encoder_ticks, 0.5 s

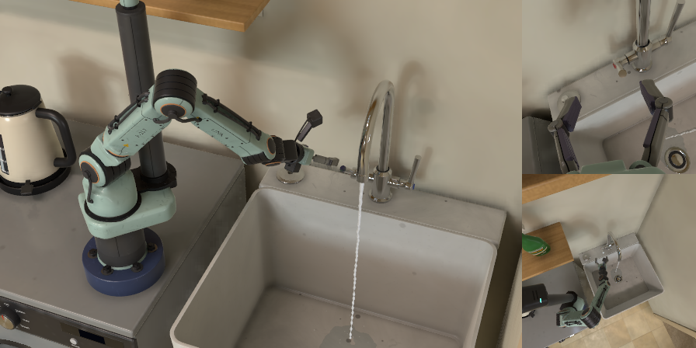R joints -29 36 40 124 -24 -2 -57, 48 430 1045, -40 71 -58, 87 50 0, 66. Camera 1206 -166 2092, -71 29 -64, 39 92 -3
1713,2462,2499,3455,1774,2021,1396,66

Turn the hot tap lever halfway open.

done
